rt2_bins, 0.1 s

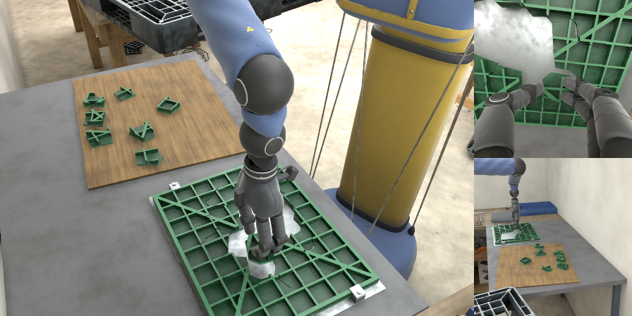R 791 90 75, 1 0 -100, 32 95 0, 33, tips 0 -29 177, 15 27 178, -15 26 178. Base. Camera 1216 430 754, -55 -52 -65, -68 73 0

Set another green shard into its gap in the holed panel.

0 128 129 124 129 128 127 225 128 128 128 128 128 128 128 128 128 128 128 128
